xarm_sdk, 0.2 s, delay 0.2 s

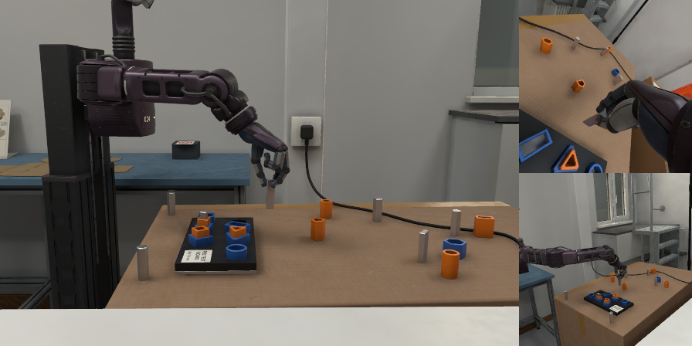R 535 -494 140, 0 0 -100, 99 12 0, 4, tips 13 30 104, 21 48 106, 5 47 105, -8 35 49, -18 35 45. Base. Camera 616 -1364 321, -11 98 -19, 99 12 1
arm.set_servo_cartesian([534.7, -493.8, 140.1, -179.9, 0.3, 96.7])
arm.set_gripper_position(46)
arm.move_thumb(12.7, 30.1, 104.4)
arm.move_index(20.8, 47.6, 105.6)
arm.move_middle(4.7, 46.7, 105.2)
arm.move_ring(-8.2, 35.1, 49.3)
arm.move_little(-18.3, 34.6, 44.9)
base.move(0.0, 0.0, 0.0)

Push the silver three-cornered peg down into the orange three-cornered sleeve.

arm.set_servo_cartesian([511.6, -504.7, 140.2, -179.9, 0.2, 104.2])
arm.set_gripper_position(0)
arm.move_thumb(13.1, 37.4, 102.3)
arm.move_index(19.8, 43.7, 104.4)
arm.move_middle(5.4, 43.5, 103.9)
arm.move_ring(-8.2, 34.5, 49.6)
arm.move_little(-18.1, 34.4, 45.1)
base.move(-0.1, -0.2, 0.0)
